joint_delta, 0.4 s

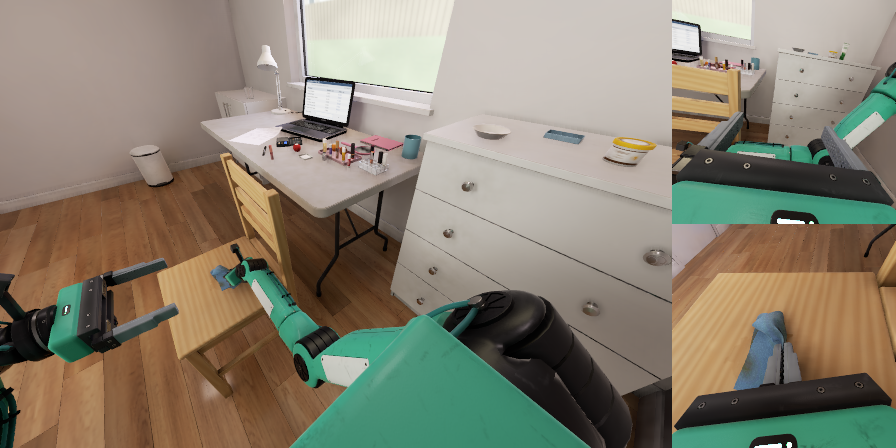R joints 35 -13 10 54 11 -38 147, 841 -109 467, 77 27 -58, 33 -94 0, 2. L joints 30 20 -18 118 -80 70 -39, 495 23 852, -3 -100 -8, -100 3 -2, 110. Torso joints 374. Camera 120 -54 1178, 60 -50 -62, -64 -77 0

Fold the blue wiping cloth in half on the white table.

R541502509429492533504498
